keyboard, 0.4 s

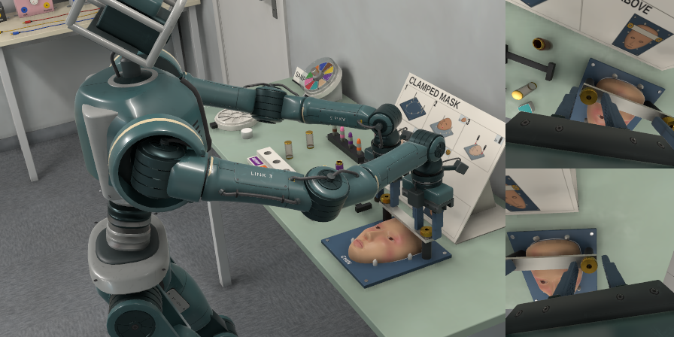R 295 936 1384, 1 100 -1, 55 -1 -84, 44. L 229 939 1540, 0 100 1, 52 1 -86, 44. Base. Camera 1024, -5 47 88, 99 11 0

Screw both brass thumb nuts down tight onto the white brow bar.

R> w1 q30 L> d1 s1 q30
